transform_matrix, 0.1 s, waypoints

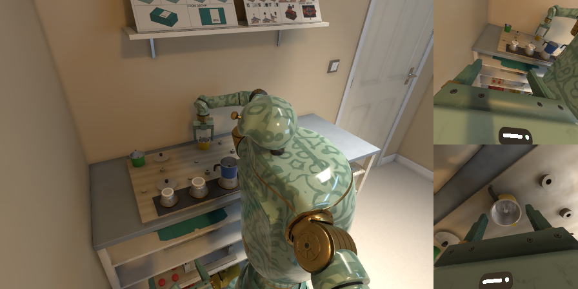R 170 -653 932, 0 1 -100, -99 16 0, 82. L 403 181 1089, 16 -94 -31, -98 -17 2, 97. Base. Camera 391 508 1637, -21 -82 -53, -97 25 0
right matrix: -0.163 -0.987 0.003 0.170 -0.987 0.163 0.010 -0.653 -0.010 -0.001 -1.000 0.932; gripper: 0.082
left matrix: 0.070 -0.985 0.160 0.403 -0.307 -0.174 -0.936 0.181 0.949 0.017 -0.315 1.089; gripper: 0.097
base: 0.000 0.000 0.000

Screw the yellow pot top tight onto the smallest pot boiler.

right matrix: -0.163 -0.987 0.003 0.170 -0.987 0.163 0.009 -0.653 -0.010 -0.002 -1.000 0.922
left matrix: 0.070 -0.985 0.160 0.403 -0.307 -0.174 -0.936 0.180 0.949 0.017 -0.315 1.089
